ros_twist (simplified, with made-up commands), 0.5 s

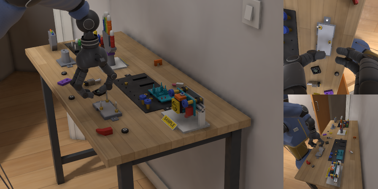R 575 -157 65, 1 0 -100, -95 -30 -1, 27, tips 0 -26 159, 15 24 161, -15 24 160. Base. Camera 449 -1667 759, 17 89 -42, 98 -21 -5

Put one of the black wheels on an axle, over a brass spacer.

twist: {linear: {x: -0.119, y: 0.185, z: -0.003}, angular: {x: 0.00, y: 0.00, z: 0.00}}
gripper: {position: 0.027}
thumb: {thumb_x: 0.000, thumb_y: 0.000, thumb_z: 0.000}
index: {index_x: 0.000, index_y: 0.000, index_z: 0.000}
middle: {middle_x: 0.000, middle_y: 0.000, middle_z: 0.000}
cmd_vel: {linear: {x: 0.000, y: 0.000}, angular: {z: 0.000}}
